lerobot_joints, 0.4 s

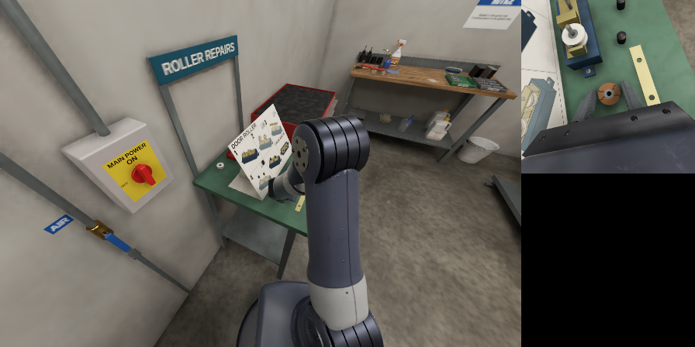R joints -22 40 106 105 -25 110, 528 92 20, 54 -23 -81, -36 -93 2, 48. Torso joints 522. Base. Camera 21 163 669, 69 7 -72, 11 -99 0
{"j1.pos": -22.2, "j2.pos": 39.8, "j3.pos": 105.9, "j4.pos": 105.0, "j5.pos": -25.3, "j6.pos": 110.4, "grip.pos": 43, "t1.pos": 522.4, "forward.pos": 0.0, "left.pos": 0.0, "turn_left.pos": 0.0}

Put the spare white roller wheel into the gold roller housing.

{"j1.pos": -22.3, "j2.pos": 38.1, "j3.pos": 105.9, "j4.pos": 108.6, "j5.pos": -25.9, "j6.pos": 106.5, "grip.pos": 43, "t1.pos": 522.4, "forward.pos": 0.0, "left.pos": 0.1, "turn_left.pos": 0.0}
